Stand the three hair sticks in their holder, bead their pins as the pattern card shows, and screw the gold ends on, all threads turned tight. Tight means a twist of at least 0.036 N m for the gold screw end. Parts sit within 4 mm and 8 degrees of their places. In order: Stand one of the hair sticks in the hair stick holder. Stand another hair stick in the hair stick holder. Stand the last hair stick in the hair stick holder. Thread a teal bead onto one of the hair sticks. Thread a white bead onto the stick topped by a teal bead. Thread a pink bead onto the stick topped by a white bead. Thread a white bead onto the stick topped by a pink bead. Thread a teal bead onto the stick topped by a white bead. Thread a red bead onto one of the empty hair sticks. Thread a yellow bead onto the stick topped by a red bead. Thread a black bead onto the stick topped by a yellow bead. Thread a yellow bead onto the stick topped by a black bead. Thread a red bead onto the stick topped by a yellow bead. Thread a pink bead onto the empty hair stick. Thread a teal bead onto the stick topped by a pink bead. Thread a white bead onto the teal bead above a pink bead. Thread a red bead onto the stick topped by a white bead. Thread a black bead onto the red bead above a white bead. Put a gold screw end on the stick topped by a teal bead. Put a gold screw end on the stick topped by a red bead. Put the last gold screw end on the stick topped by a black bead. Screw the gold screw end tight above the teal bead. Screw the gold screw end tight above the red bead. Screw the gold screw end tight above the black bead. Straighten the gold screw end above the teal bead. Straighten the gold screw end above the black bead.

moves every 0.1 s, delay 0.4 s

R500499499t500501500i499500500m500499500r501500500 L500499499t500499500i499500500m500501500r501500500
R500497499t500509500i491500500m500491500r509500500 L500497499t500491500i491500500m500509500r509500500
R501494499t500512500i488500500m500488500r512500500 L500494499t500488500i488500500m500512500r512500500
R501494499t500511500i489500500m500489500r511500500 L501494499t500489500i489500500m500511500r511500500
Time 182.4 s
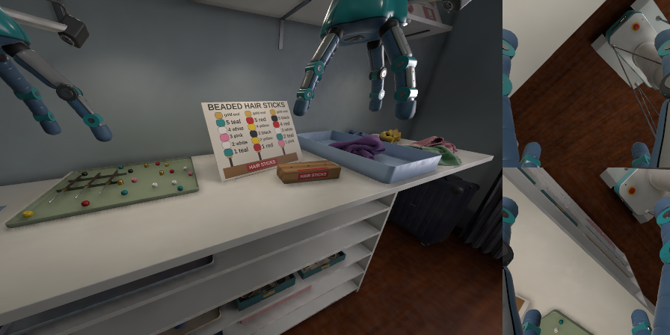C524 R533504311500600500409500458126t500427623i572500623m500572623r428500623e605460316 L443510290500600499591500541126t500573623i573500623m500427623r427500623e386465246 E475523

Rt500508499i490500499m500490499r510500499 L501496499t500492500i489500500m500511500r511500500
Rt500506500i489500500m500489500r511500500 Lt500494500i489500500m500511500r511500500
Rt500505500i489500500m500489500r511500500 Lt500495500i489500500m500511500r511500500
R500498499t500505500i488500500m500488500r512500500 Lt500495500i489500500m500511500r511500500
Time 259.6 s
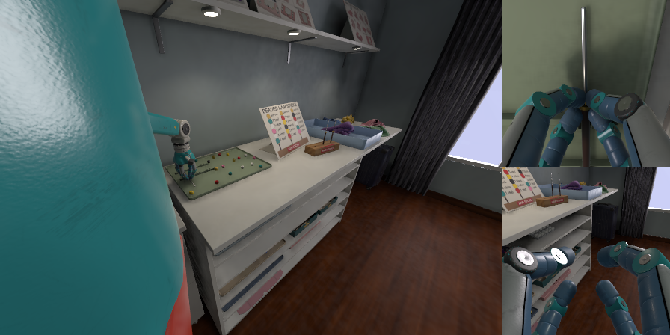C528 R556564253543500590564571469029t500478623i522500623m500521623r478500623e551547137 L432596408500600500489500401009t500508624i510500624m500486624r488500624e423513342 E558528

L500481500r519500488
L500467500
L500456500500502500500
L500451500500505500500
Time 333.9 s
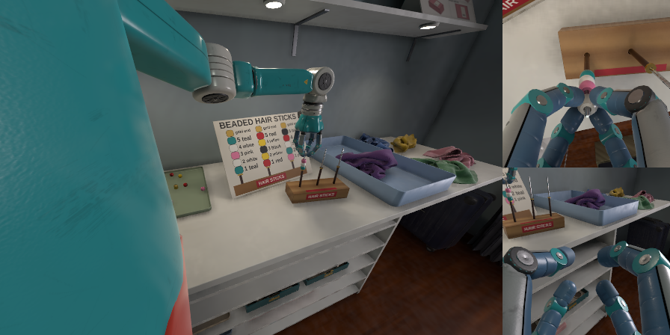C528 R556564253543500590564571469029t500478623i522500623m500521623r478500623e550547137 L547557380500600500566500575012t500513623i512500623m500488623r487500623e481499352 E558528

Li493502497r507502497
Li494502497m500504498r506502497
Lt500498499i497501499m500502499r503501499
Lt500501500i501500500m500499500r499500500
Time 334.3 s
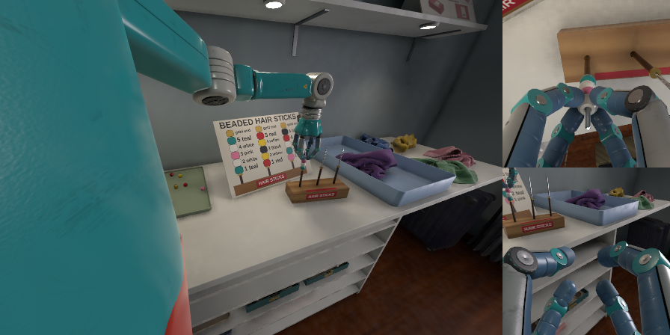C528 R556564253543500590564571469029t500478623i522500623m500521623r478500623e550547137 L547559380500600500566500575012t500513623i512500623m500488623r487500623e481500351 E558528

L499497499t500502500i502500500m500498500r498500500
Lt500503500i503500500m500497500r497500500
L499496500t500504500i504500500m500496500r496500500
L500494500i506500500m500495500r496500500
L500483500t500503500
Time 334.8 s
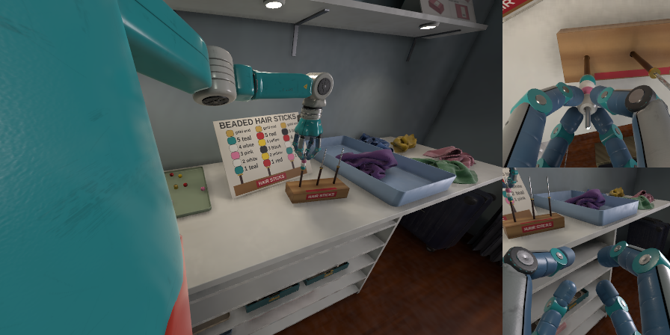C528 R556564253543500590564571469029t500478623i522500623m500521623r478500623e550547137 L547559380500600501566500575014t500514623i513500623m500487623r486500623e481500351 E558528

L499469499m500497500r498500500
L494459496e492488507
L486455492
L475460487
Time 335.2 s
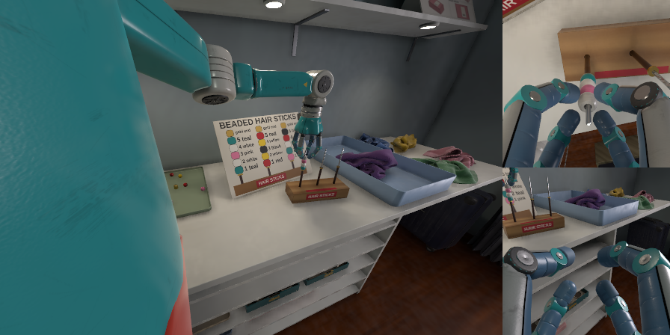C528 R556564253543500590564571469029t500478623i522500623m500521623r478500623e550547137 L547557380500600501566500575022t500518623i517500623m500483623r482500623e481499351 E558528

L465469482499501501500
L460475479499501501500e456487509
L458476479e454481508
L456481482
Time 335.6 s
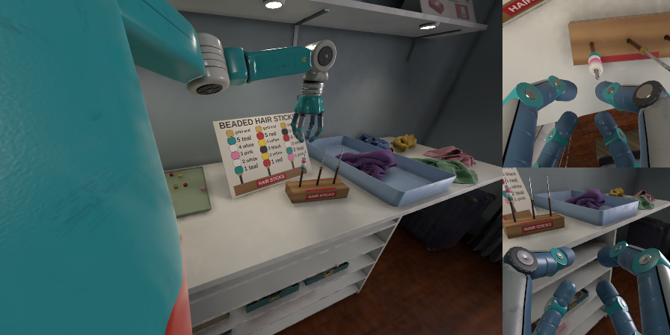C528 R556564253543500590564571469029t500478623i522500623m500521623r478500623e550547137 L544540378500600501566499575025t500519623i519500623m500481623r480500623e476494354 E558528

L453488488499501500500
L451495497
L451503506
L451508510
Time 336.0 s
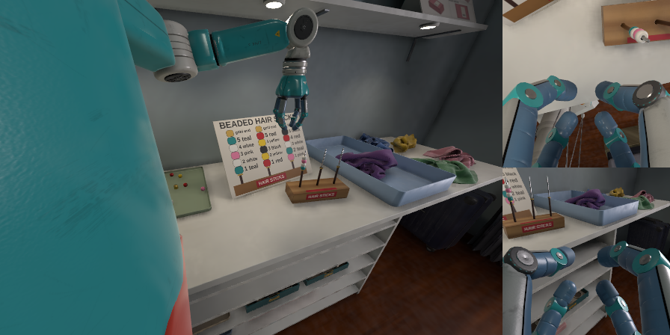C528 R556564253543500590564571469029t500478623i522500623m500521623r478500623e550546137 L527529370500600501567499575026t500519623i519500623m500480623r480500623e458488359 E558528

L451509511500501500500
L450508512
L450508512
L452508511
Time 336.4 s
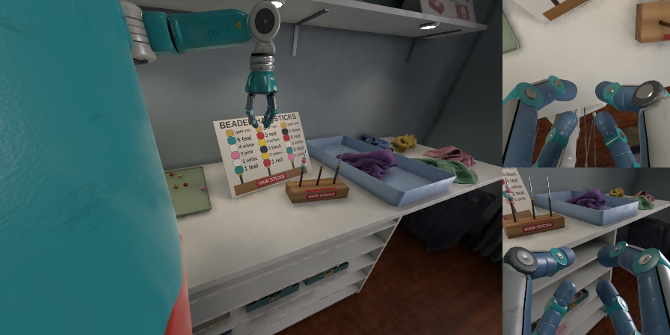C528 R556564253543500590564571469029t500478623i522500623m500521623r478500623e551547137 L506529370500600500567500574026t500519623i519500623m500480623r480500623e437480357 E558528

L454508510499501501500
L454508510
L452508512
L450508513501500500500
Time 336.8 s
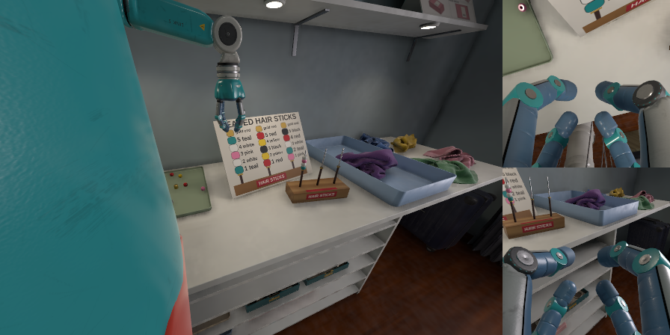C528 R556564253543500590564571469029t500478623i522500623m500521623r478500623e551547137 L484533375501600500568500574026t500519623i519500623m500480623r480500623e420464350 E558528

L450508512
L453507511500501500500
L458506510
L471505506
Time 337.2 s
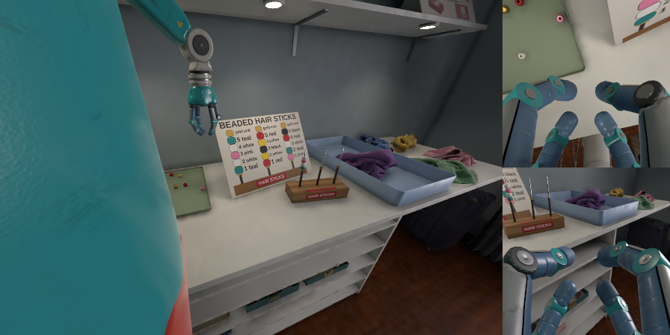C528 R556564253543500590564571469029t500478623i522500623m500521623r478500623e550547137 L464537380500600499568501573026t500519623i520500623m500480623r480500623e423438342 E558528

L486502502
hold
hold
hold
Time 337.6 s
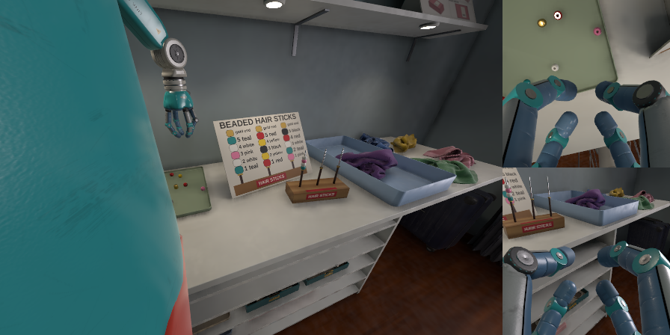C528 R556564253543500590564571469029t500478623i522500623m500521623r478500623e551547137 L445540385500600500569500573026t500519623i520500623m500480623r480500623e422434339 E558528

hold
hold
L500500500
hold
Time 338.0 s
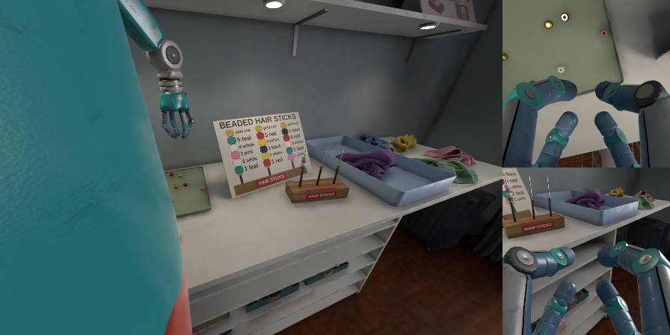C528 R556564253543500590564571469029t500478623i522500623m500521623r478500623e550547137 L443541385500600500569500573026t500519623i520500623m500480623r480500623e422435339 E558528

hold
hold
hold
B495500506
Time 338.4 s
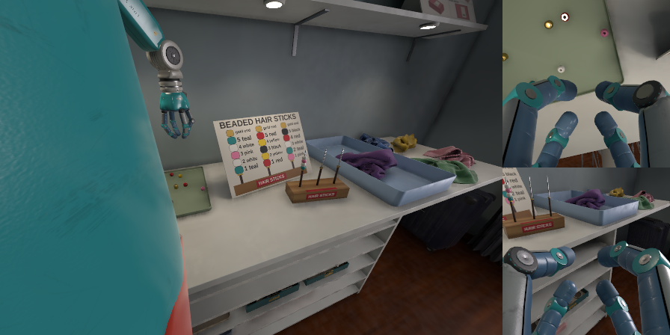C528 R556564253543500590564571469029t500478623i522500623m500521623r478500623e550547137 L443541385500600500569501573026t500519623i520500623m500480623r480500623e422435339 E558528

B485500521
L497498498 B474499539
B468499550
R497498499 B469501548
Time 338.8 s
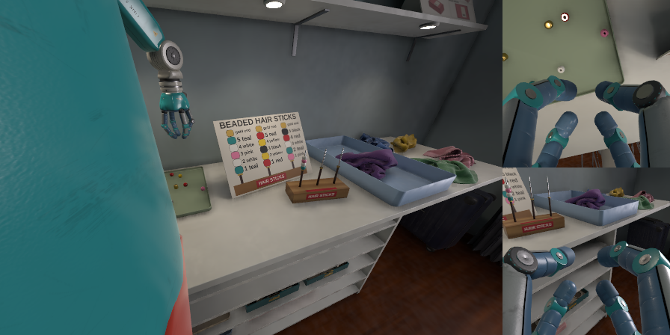C528 R556564253543500590564571469029t500478623i522500623m500521623r478500623e550547137 L443541385499600500569501573026t500519623i519500623m500480623r480500623e422435340 E558528

L501500501 B479502538
hold
R503500501 L504500502
L504498501
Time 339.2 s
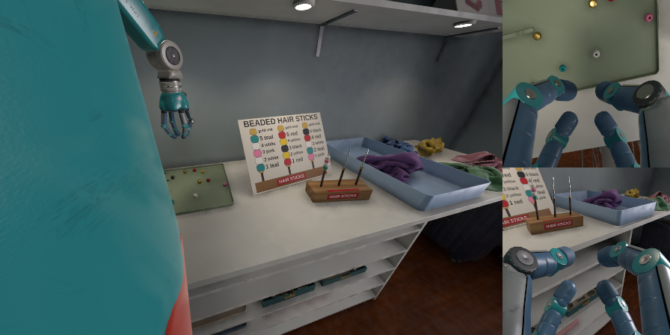C528 R556564254543500590564570469029t500478623i522500623m500521623r478500623e552547137 L443541385500600500569500573026t500519623i520500623m500480623r480500623e426435342 E558528

hold
hold
L499499499
hold
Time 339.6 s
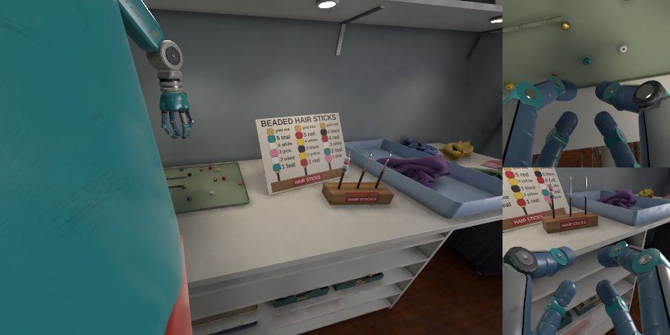C528 R556564253543500590564571469029t500478623i522500623m500521623r478500623e550547137 L443541385500600500569500573026t500519623i519500623m500480623r480500623e421435339 E558528

R501499500
hold
hold
L500513496
